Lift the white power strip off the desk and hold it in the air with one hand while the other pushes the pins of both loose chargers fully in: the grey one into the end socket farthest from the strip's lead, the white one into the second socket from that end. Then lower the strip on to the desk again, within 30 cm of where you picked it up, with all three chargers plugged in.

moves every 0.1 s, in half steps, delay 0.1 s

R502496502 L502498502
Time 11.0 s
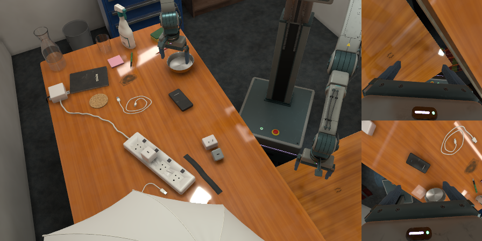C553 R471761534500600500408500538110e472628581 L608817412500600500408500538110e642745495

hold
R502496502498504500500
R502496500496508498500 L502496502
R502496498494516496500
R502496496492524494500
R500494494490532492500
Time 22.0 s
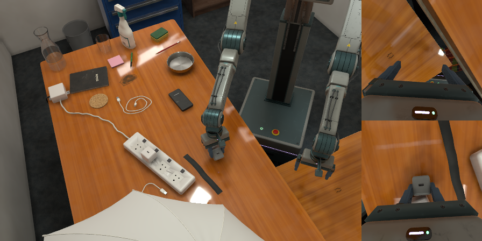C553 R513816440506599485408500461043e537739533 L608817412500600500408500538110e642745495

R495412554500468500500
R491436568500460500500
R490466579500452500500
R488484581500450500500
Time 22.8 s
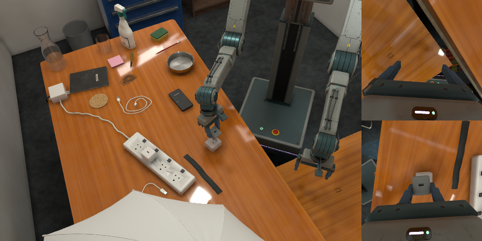C553 R510802461512599489433499425043e537756552 L608817412500600500408500538110e642745495

R488498583500448500500
R488498583500448500500
R488498583500448500500
R488496585500450500500
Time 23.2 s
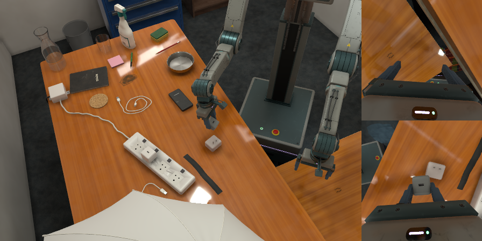C553 R509802472514599492453499412043e536760559 L608817412500600500408500538110e642745495

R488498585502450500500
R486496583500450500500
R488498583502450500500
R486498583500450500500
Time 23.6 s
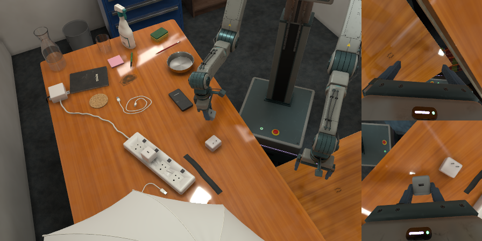C553 R507802484516599496479499402043e534765568 L608817412500600500408500538110e642745495

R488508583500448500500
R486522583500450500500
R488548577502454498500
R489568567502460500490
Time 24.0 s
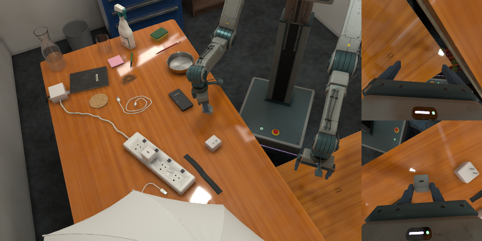C553 R505803497516599500506499400037e531768578 L608817412500600500408500538110e642745495

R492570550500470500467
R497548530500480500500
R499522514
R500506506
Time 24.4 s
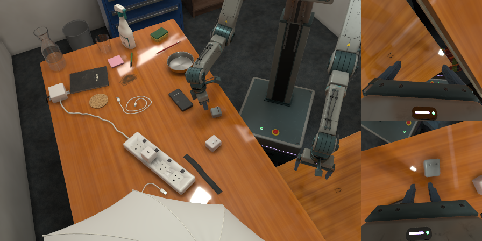C553 R503813506516599504524500403033e531770586 L608817412500600500408500538110e642745495

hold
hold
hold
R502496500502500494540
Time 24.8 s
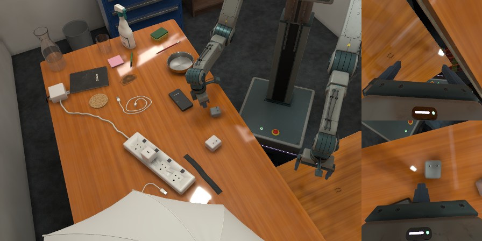C553 R503814506516599504526500403000e531770586 L608817412500600500408500538110e642745495

R506496498503502488540
R508494494505502476540
R512494489506504468540
R513492487508504462540
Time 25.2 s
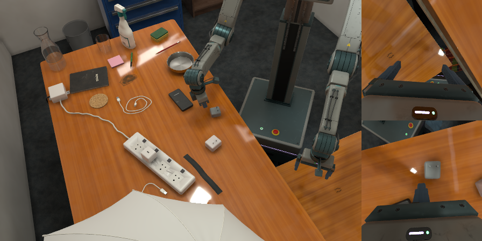C553 R504814506523597506525500403010e528768584 L608817412500600500408500538110e642745495

R513492485510504457540
R513492487512504455524
R515492487512504453500
R515494485510504453500
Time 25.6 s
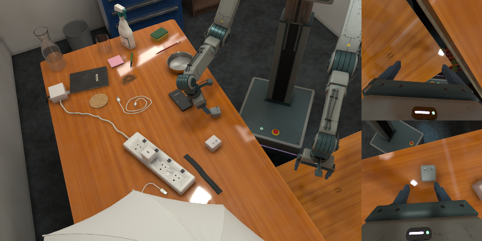C553 R505813504542590510523500403064e523765579 L608817412500600500408500538110e642745495

R515496485510504453500
R515496487510504455500
R513496487510504457500
R512494489508504466500
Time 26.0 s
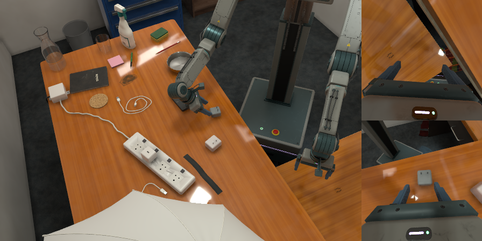C553 R508813501563576514521500402064e518760572 L608817412500600500408500538110e642745495

R510494494505502474500
R506496496503502484500
hold
hold
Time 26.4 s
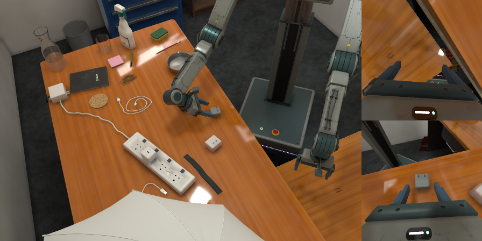C553 R509813500575564515520500402064e515756566 L608817412500600500408500538110e642745495

hold
hold
R502496502
R504498504
R514508505
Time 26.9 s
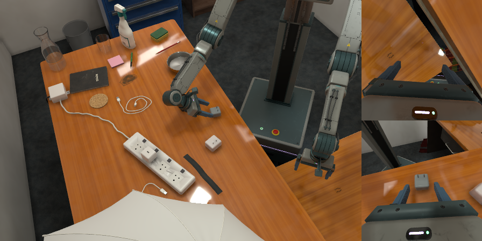C553 R509813499576563515519500402064e515755565 L608817412500600500408500538110e642745495

R526518509
R537526510500502500500
R541528510
R538526508
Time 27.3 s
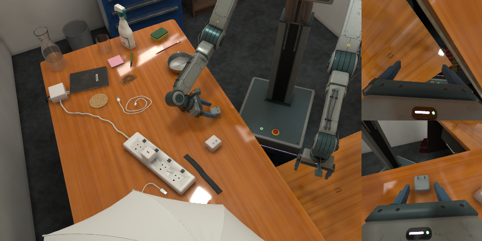C553 R512816500576563515519500402064e517757566 L608817412500600500408500538110e642745495

R534524508
hold
hold
hold
